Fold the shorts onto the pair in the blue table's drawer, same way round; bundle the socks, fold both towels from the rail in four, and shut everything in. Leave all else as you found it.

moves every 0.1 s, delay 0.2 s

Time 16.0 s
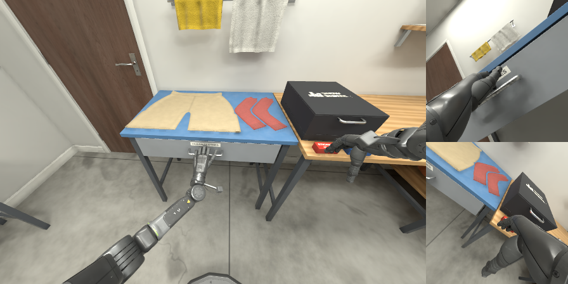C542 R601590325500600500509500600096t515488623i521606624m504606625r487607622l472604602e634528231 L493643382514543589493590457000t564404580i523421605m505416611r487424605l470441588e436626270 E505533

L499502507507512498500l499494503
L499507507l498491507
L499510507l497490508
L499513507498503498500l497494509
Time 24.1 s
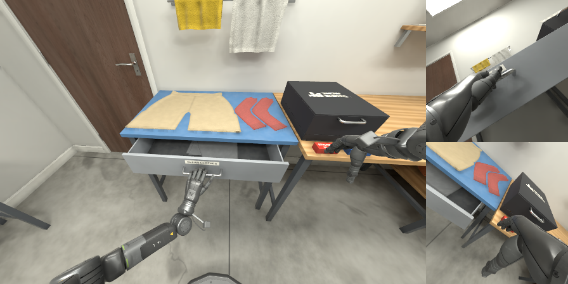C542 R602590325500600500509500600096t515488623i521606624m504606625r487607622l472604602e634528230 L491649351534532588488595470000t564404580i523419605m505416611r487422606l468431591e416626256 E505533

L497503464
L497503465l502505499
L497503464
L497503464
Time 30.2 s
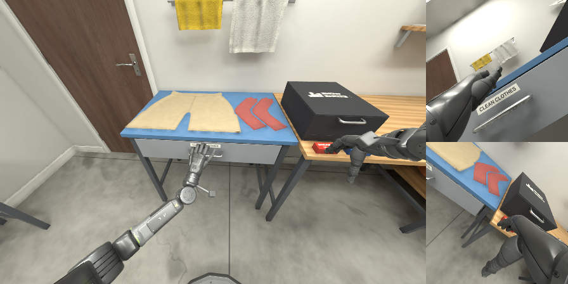C542 R602590325500600500509500600096t515488623i521606624m504606625r487607622l472604602e634528230 L493631373526539588489592463000t564404580i524419604m505416611r487422606l468432591e424626265 E505533

L489477496488497502500
L487475497485497502500
L486474496483497503500
L486473495482497504500e474471532
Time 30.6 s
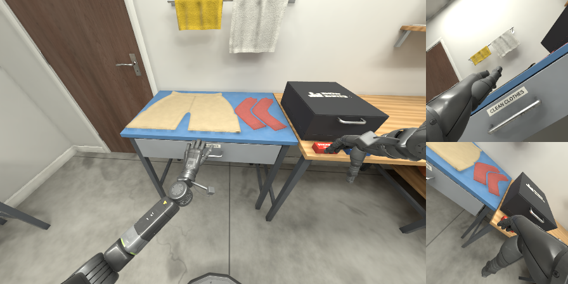C542 R602590325500600500509500600096t515488623i521606624m504606625r487607622l472604602e634528231 L488621368519555582489584446000t564404580i524419604m505416611r487422606l468432591e422628259 E505533

L487473495482497503500e481471532
L486472496482496503500
L485473496482496503500
L485472496482497503500
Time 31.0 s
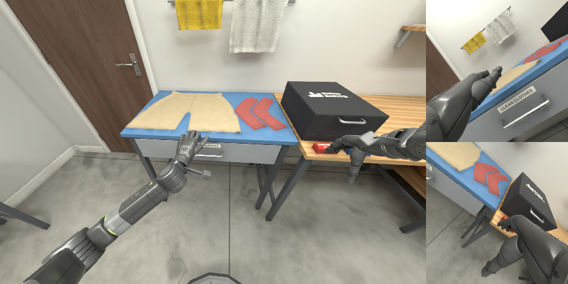C542 R602590325500600500509500600096t515488623i521606624m504606625r487607622l472604602e634528231 L482610365513574566489567426000t564404580i524419604m505416611r487422606l468432591e411617271 E505533

L485472496482497503500
L486473495482496503500
L488475496484496503500
L493485497491498501500
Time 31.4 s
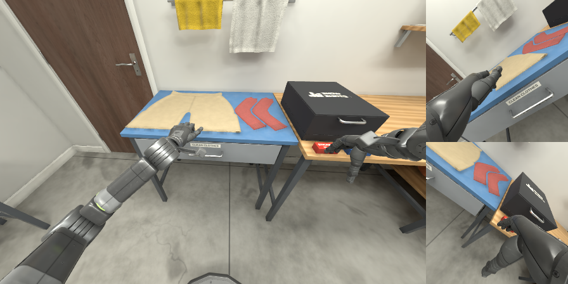C542 R602590325500600500509500600096t515488623i521606624m504606625r487607622l472604602e635528230 L476600363506589545490545411000t564404580i524419604m505416611r487422606l468432591e410606283 E505533

hold
L498500499
L498499500500500500500
hold
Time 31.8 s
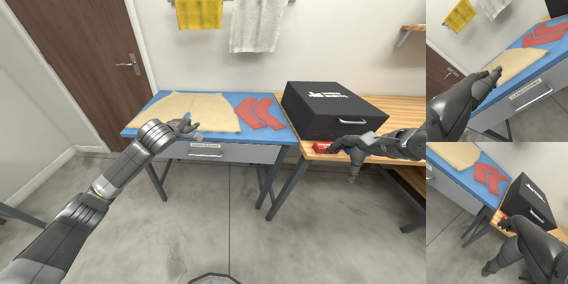C542 R602590325500600500509500600096t515488623i521606624m504606625r487607622l472604602e634528230 L474595362503594534492534406000t564404580i524419604m505416611r487422606l468432591e412600289 E505533

L500499499
Lt501501500i499500501
Lt509513509i499497509m500499502r500499501l500499500
Lt510543528i499487517m500496505r500494506l501497504
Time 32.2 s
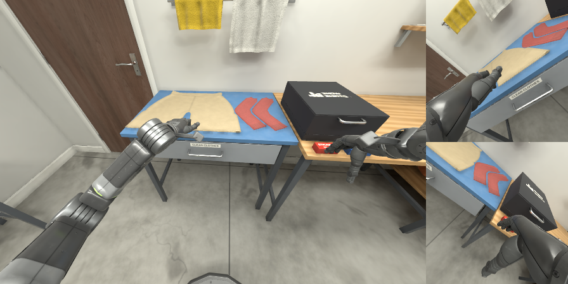C542 R602590325500600500509500600096t515488623i521606624m504606625r487607622l472604602e635528230 L474595362503594534492534406000t564405580i524419604m505416611r487422606l468432591e412600289 E505533

Lt489573541i499477516m500485511r500485513l502487512
Lt448589534i498481509m499484511r501481513l503473513
Lt448565516i498494503m499485507r501479508l503470505
Lt464535501i499501501l502479498
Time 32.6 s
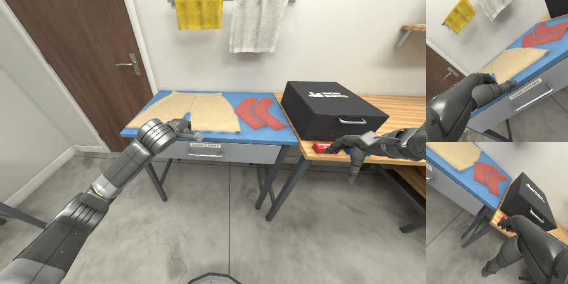C542 R602590325500600500509500600096t515488623i521606624m504606625r487607622l472604602e635528230 L474595362503594534492534406043t567460616i522399623m505405621r487410616l470422601e412600289 E505533

Lt488515497i500499500m500496501l501492498
Lt491506499
hold
hold
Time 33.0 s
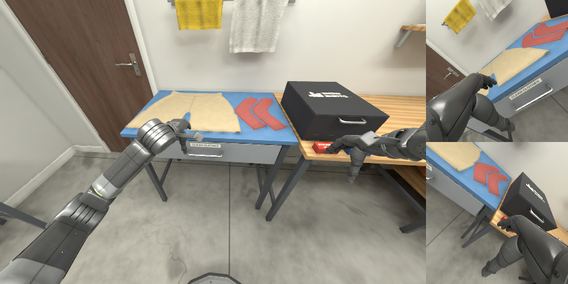C542 R602590325500600500509500600096t515488623i521606624m504606625r487607622l472604602e635528230 L474595362503594534492534406096t520511623i521394624m504394625r488393621l471395602e412600289 E505533

L489495514495506502500t499492501i500504501m500504500r500504500l500502501
L479492528491512503500t500487501i500509501m500509500r500510500l500506503
L474488535489514503500t500484501i500512501m500512500r500513500l500510505
L475489535489515503500t500487500i500513500m500512500r500513500l500511504
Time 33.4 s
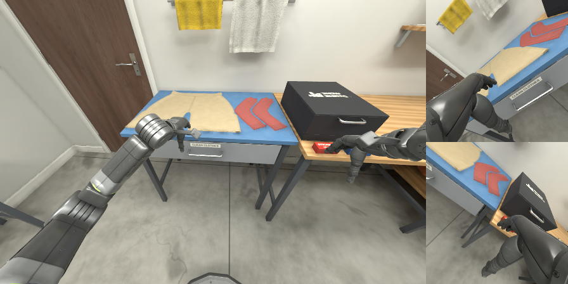C542 R602590325500600500509500600096t515488623i521606624m504606625r487607622l472604602e634528230 L471594366503596529486529405096t515507624i521397625m504396625r488396621l472399604e411599290 E505533

L475488534489515503500t500487500i500512500m500512500r500513500l500512502
L476489533489514503500t500493500i500512500m500512500r500513500l500507501
L476488533490514504500t500493500i500511500m500512500r500511500l500505500
L478490531491513503500t500494500i500501500m500499500r500503500l500501500
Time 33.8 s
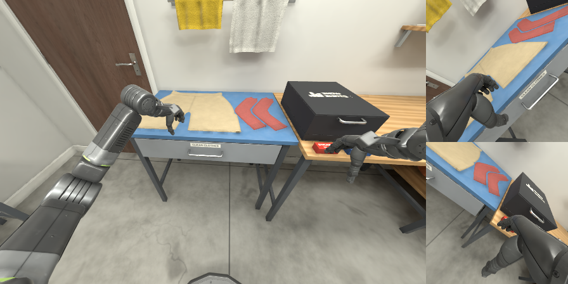C542 R602590325500600500509500600096t515488623i521606624m504606625r487607622l472604602e635528230 L461590380503599512464512407062t515490624i521413625m504412625r488413621l473415609e411587296 E505533

L486493519494509502500t501482498i500505500m500501500r500501500l500502500
Lt500499500i500502500m500504500r500501500l500503500
Lt500494499i500507499
Lt499507501i500501500
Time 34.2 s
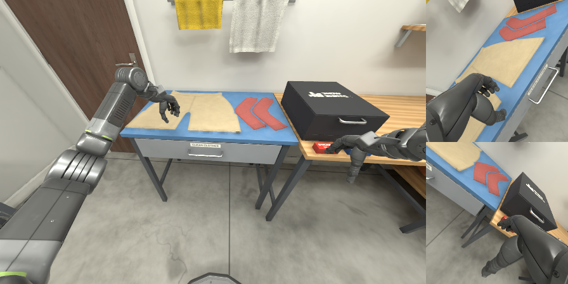C542 R602590324500600500509500600096t515488623i521606624m504606625r487607622l472604602e635528230 L454587390500600499450500414044t516477624i521421625m504417625r488420621l473418609e417573304 E505533

Li500499500
R500499499 Lt500506501
R503499498
R506498496
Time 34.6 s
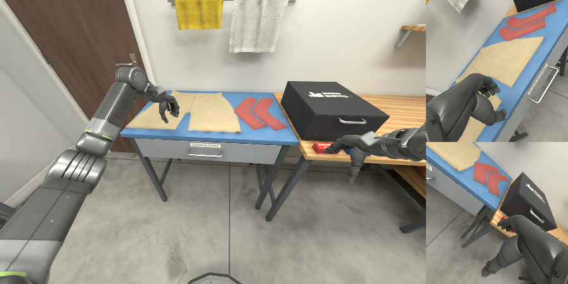C542 R602590324500600500509500600096t515488623i521606624m504606625r487607622l472604602e635528230 L454587390500600500450500413045t515482624i521423625m504422625r488421621l473420609e418573304 E505533

R509498494500501501500 L499499499
R512499493e504508489
R514501492500500501500e504510488
R515502491500499501500e505515486
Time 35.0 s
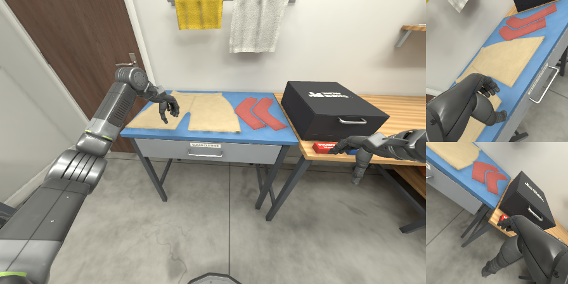C542 R604590323499600500509500600096t515488623i521606624m504606625r487607622l472604602e636531228 L454587390500600500450500413047t515484625i521422625m504422625r488421621l473420609e418573304 E505533

R514504490499499502500e505519487
R512505491499498503500e505523488
R508507491500496504500e504527490
R503509492500494505500e504530491
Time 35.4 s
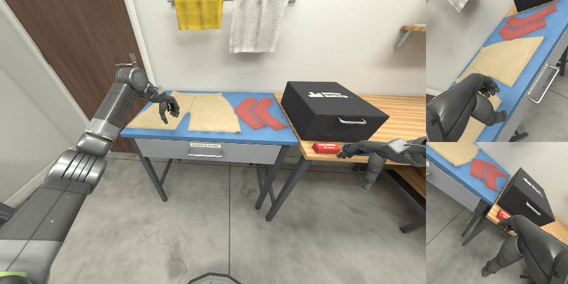C542 R611592319496600499508501600096t515488623i521606624m504606625r487607622l472604602e638538222 L454587390500600500450500413047t515484625i521422625m504422625r488421621l473420609e418573304 E505533

R498511494500492505500
R492513496500490506500e501536500
R484515500501487506500e499538506
R476512505502484506500e498536511
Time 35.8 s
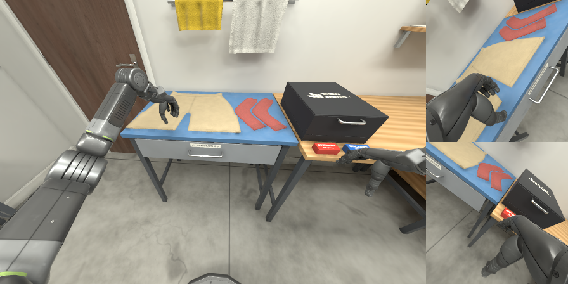C542 R612596318490599499500501600096t515488623i521606624m504606625r487607622l472604602e640552218 L454587390500600500450500413047t515484625i521422625m504422625r488421621l473420609e418573304 E505533

R467508508503481506500e495539520
R460507510504479506500e493538525
R453503513505477505500e490534532
R446500512504476505500e488528537
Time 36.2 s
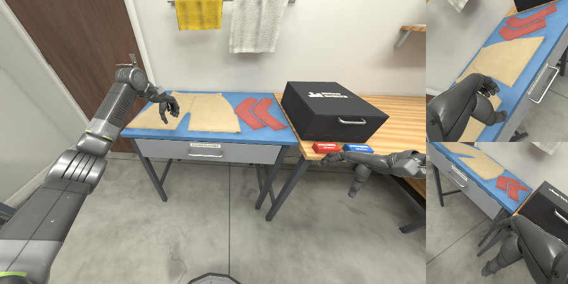C542 R600602320480598497473497596096t515488623i521606624m504606625r487607622l472604602e639568223 L454587390500600500450500413047t515484625i521422625m504422625r488421621l473420609e417573304 E505533

R440497510504475506500e487520540
R437493507504474505500e485514543
R437489505504474503500e483508545
R437486502505473502500e481502546
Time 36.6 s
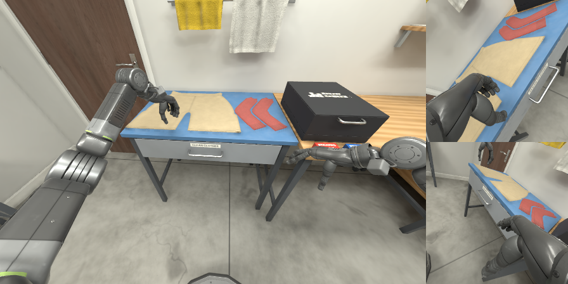C542 R576602325474596495441488580096t515488623i521606624m504606625r487607622l472604602e634580238 L454587390500600500450500413047t515484625i521422625m504422625r488421621l473420609e418573304 E505533

R441485499506474500500e480497545
R444484496506474498500e480491543
R448484493506475497500e479486541
R455484491506476496500e479483537
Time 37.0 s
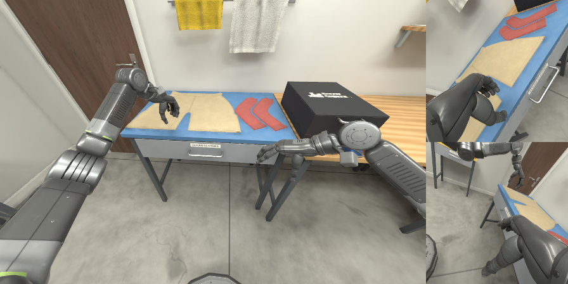C542 R551597325476597491415483549096t515488623i521606624m504606625r487607622l472604602e626581257 L454587390500600500450500413047t515484625i521422625m504422625r488421621l473420609e418573304 E505533

R460486489506477495500e479481534
R465488489506479495500e480479530
R470490489505482494500e481479525
R475491490505484494500e482480521
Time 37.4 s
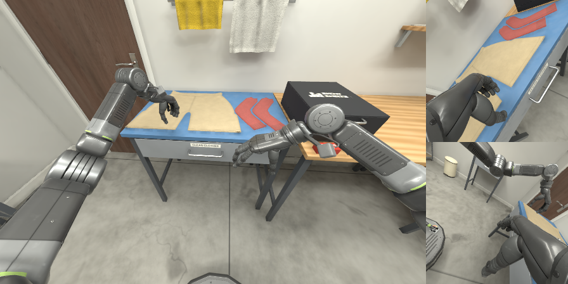C542 R532591321486599493402487515096t515488623i521606624m504606625r487607622l472604602e618574273 L454587390500600500450500413047t515484625i521422625m504422625r488421621l473420609e418573304 E505533

R480492491504486495500e485481517
R485494492503489495500e487484514
R489495493503491496500e489487511
R492496495502493497500e492490507
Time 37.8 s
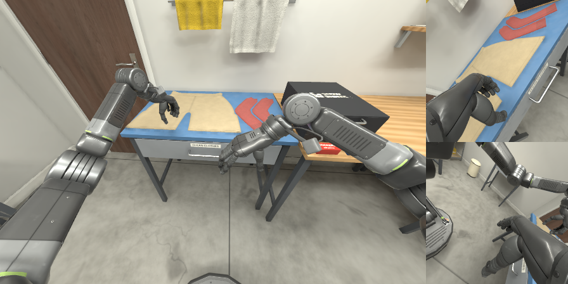C542 R523588318495600497401495491096t515488623i521606624m504606625r487607622l472604602e610565283 L454587390500600500450500413047t515484625i521422625m504422625r488421621l473420609e418573304 E505533

R495498496501496498500e495493504
R498498497501498499500
hold
hold
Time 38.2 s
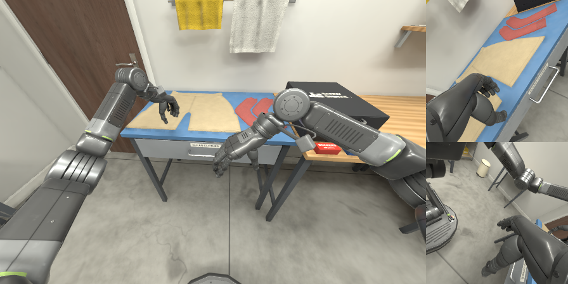C542 R520587316500600500402500483096t515488623i521606624m504606625r487607622l472604602e607560286 L454587390500600500450500413047t515484625i521422625m504422625r488421621l473420609e418573304 E505533

hold
hold
hold
R501498498
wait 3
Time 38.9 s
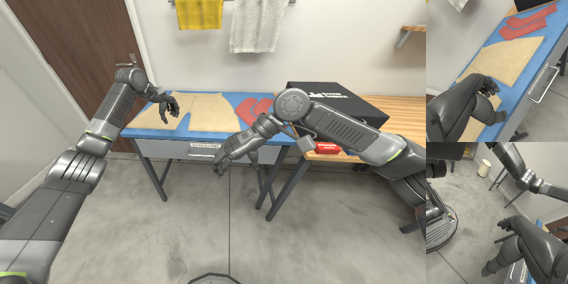C542 R520587316500600500402500482096t515488623i521606624m504606625r487607622l472604602e607560286 L454587390500600500450500413047t515484625i521422625m504422625r488421621l473420609e418573304 E505533

B501501499
B505504496
B512510491
B520515485
B526520479
